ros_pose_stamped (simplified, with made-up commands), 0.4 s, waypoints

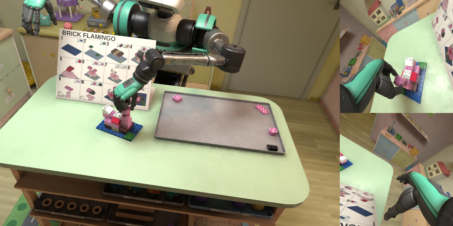R 497 -360 1106, 0 0 -100, 100 0 0, 96, tips 15 -12 123, 21 106 124, 4 106 125, -13 107 122, -28 104 102. L 624 25 912, 0 1 -100, -63 78 1, 16, tips 15 -23 125, 15 -64 126, 7 -45 63, -10 -43 56, -22 -42 51. Base. Camera 1286 357 1499, -75 -18 -63, -29 95 7
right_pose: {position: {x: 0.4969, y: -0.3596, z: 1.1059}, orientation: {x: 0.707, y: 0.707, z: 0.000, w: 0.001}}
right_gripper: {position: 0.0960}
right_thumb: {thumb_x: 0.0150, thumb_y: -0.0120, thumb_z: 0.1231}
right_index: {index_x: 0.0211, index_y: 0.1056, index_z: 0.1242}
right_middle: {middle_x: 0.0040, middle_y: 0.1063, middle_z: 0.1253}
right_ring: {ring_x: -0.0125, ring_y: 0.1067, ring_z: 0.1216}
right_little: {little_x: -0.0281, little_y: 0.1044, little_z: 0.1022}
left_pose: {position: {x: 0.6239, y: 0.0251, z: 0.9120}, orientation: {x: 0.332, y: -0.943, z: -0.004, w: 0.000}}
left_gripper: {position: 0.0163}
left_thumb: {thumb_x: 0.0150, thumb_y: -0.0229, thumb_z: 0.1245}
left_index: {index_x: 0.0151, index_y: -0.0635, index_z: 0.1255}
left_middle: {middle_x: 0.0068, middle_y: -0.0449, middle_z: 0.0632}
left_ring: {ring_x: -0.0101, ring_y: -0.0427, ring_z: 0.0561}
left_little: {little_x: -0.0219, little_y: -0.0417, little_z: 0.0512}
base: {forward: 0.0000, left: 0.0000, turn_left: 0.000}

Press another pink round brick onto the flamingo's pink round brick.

right_pose: {position: {x: 0.4969, y: -0.3597, z: 1.1059}, orientation: {x: 0.707, y: 0.707, z: -0.001, w: 0.000}}
right_thumb: {thumb_x: 0.0149, thumb_y: -0.0120, thumb_z: 0.1231}
left_pose: {position: {x: 0.6236, y: 0.0241, z: 0.9065}, orientation: {x: 0.333, y: -0.943, z: -0.004, w: 0.000}}
left_gripper: {position: 0.0159}
left_thumb: {thumb_x: 0.0150, thumb_y: -0.0220, thumb_z: 0.1245}
left_index: {index_x: 0.0151, index_y: -0.0637, index_z: 0.1256}
left_middle: {middle_x: 0.0068, middle_y: -0.0449, middle_z: 0.0631}
left_ring: {ring_x: -0.0106, ring_y: -0.0422, ring_z: 0.0566}
left_little: {little_x: -0.0213, little_y: -0.0410, little_z: 0.0514}
